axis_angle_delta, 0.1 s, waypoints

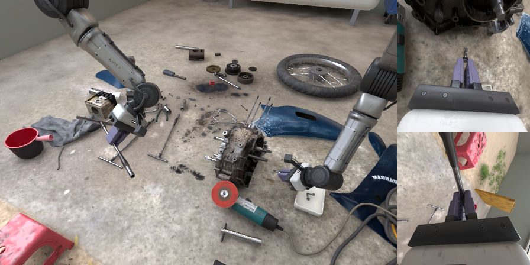R 233 -412 342, 61 -45 -64, 51 -39 76, 8. L 2 129 110, -39 -61 -69, -90 41 15, 7. Base. Camera 626 -1 839, -69 -24 -68, -33 94 0

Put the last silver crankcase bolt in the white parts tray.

right position: 0.0 0.0 0.1; rotation: 0.38 0.15 -0.91 0.5; gripper: 0.0
left position: 0.1 1.5 0.0; rotation: 0.04 -0.46 -0.89 11.2; gripper: 0.0
base: 0.0 0.0 0.0
